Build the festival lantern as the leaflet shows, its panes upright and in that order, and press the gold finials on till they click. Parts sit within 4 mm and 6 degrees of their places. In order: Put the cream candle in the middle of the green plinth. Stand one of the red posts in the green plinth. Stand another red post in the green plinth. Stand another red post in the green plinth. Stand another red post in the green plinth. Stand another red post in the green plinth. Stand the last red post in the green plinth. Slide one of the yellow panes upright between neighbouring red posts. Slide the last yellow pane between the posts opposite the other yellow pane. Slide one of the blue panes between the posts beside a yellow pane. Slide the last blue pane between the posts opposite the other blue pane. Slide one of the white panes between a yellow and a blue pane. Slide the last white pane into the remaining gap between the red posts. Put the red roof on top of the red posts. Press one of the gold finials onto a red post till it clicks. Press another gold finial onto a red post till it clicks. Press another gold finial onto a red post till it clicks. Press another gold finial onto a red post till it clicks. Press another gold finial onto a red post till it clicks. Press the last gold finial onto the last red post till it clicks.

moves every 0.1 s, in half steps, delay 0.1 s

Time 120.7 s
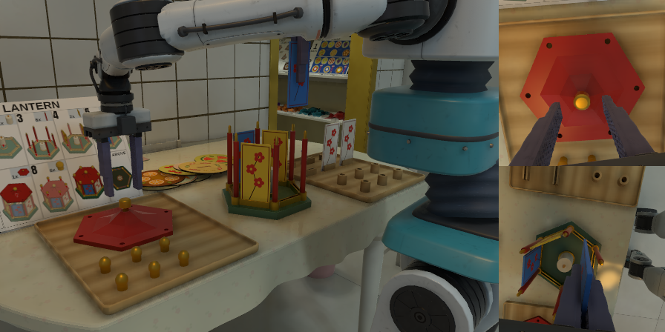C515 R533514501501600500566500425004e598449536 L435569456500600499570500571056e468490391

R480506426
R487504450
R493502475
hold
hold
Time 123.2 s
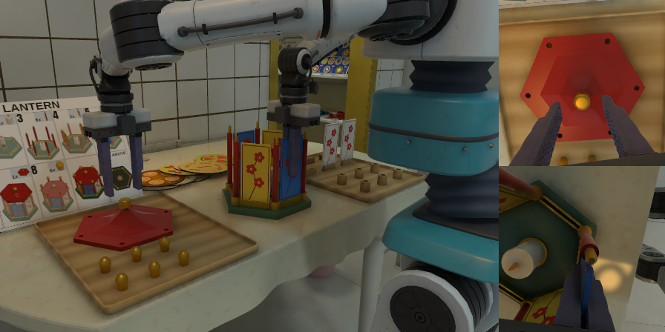C515 R528568484501600500565499424004e580473531 L435569456500600500570500571056e468490391

R501506497
hold
hold
hold
R500506500
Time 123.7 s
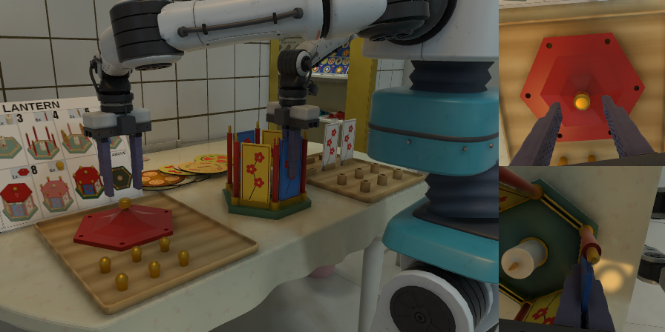C515 R528569484500600500565500424004e580473531 L435569456500600500570500571056e468490391

R500514500
R500516500
R500512500
R499506498500498500500
R499502498500498500510
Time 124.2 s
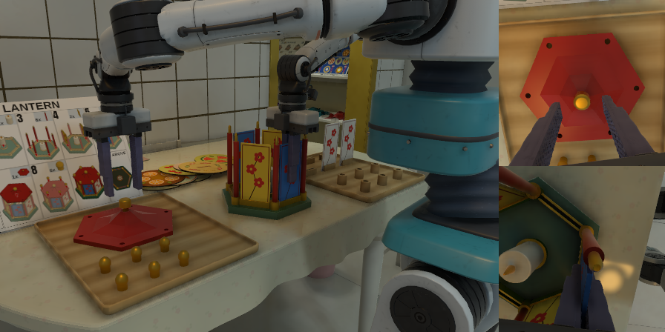C515 R528572484500600500565500424004e579475530 L435569456500600500570500571056e468490391

R499500498500500500509
hold
hold
hold
hold
R500498500
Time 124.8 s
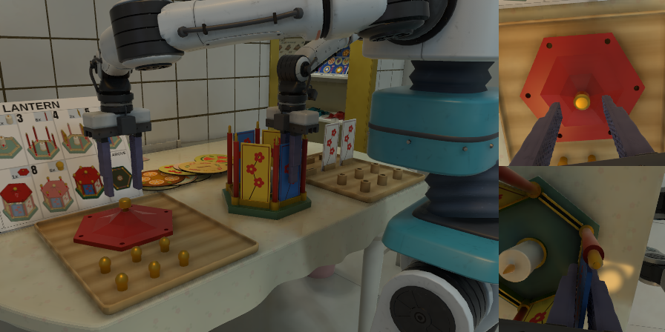C515 R528572484500600500566500425013e579475530 L435569456500600500570500571056e468490391

R499486503
R499470503
R502448499
R504428499
R502412499
